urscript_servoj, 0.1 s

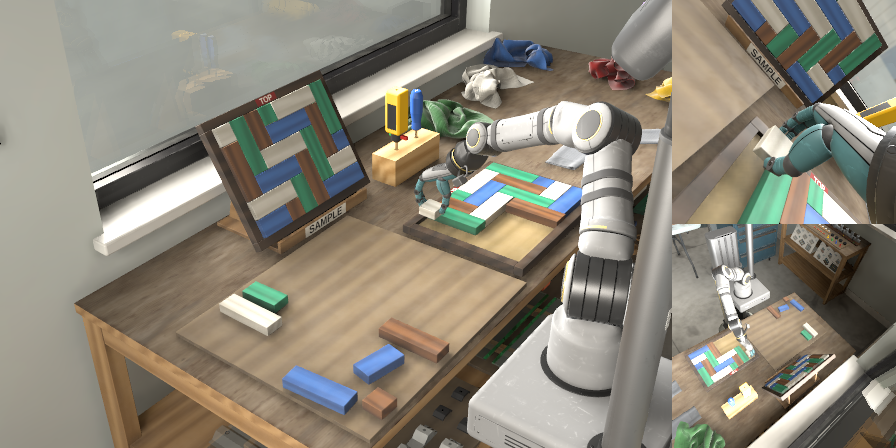R joints 70 45 46 88 -13 26 -33, 536 -262 65, 4 -1 -100, 100 2 4, 36, tips 13 16 104, 18 64 105, 3 64 105. Torso joints 482. Base. Camera -294 1040 959, 55 -65 -52, -78 -63 -3
servoj([1.2242, 0.7913, 0.8113, 1.5424, -0.2325, 0.4477, -0.5806])
rq_move(140)
set_thumb([0.013, 0.016, 0.104])
set_index([0.018, 0.064, 0.105])
set_middle([0.003, 0.064, 0.105])
set_torso([0.482])
set_base([0.000, 0.000, 0.0000])

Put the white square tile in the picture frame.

servoj([1.2166, 0.8046, 0.8022, 1.5446, -0.2377, 0.4319, -0.5811])
rq_move(187)
set_thumb([0.014, 0.029, 0.102])
set_index([0.018, 0.056, 0.104])
set_middle([0.003, 0.059, 0.104])
